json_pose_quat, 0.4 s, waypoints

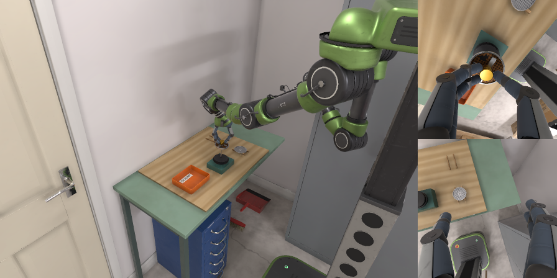R 443 -342 1134, 50 -17 -85, -20 -98 8, 126, tips 0 -75 146, 12 74 147, -12 74 147. L 605 -48 1029, 0 0 -100, -91 -40 0, 19, tips 0 19 146, 12 -17 147, -12 -17 147. Base. Camera -57 962 1795, 50 -68 -53, -80 -60 2
{"right": {"position": [0.443, -0.342, 1.134], "rotation": [0.066, 0.957, -0.085, 0.268], "gripper": 0.126, "thumb": [0.000, -0.075, 0.146], "index": [0.012, 0.074, 0.147], "middle": [-0.012, 0.074, 0.147]}, "left": {"position": [0.605, -0.048, 1.029], "rotation": [0.001, -0.838, 0.546, 0.003], "gripper": 0.019, "thumb": [0.000, 0.019, 0.146], "index": [0.012, -0.017, 0.147], "middle": [-0.012, -0.017, 0.147]}, "base": [0.000, 0.000, 0.000]}

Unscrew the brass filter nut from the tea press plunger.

{"right": {"rotation": [0.067, 0.957, -0.085, 0.268]}, "left": {"position": [0.605, -0.049, 1.029], "rotation": [0.002, -0.893, 0.451, 0.000], "gripper": 0.001, "thumb": [0.000, 0.004, 0.140], "index": [0.012, -0.007, 0.143], "middle": [-0.012, -0.006, 0.143]}}
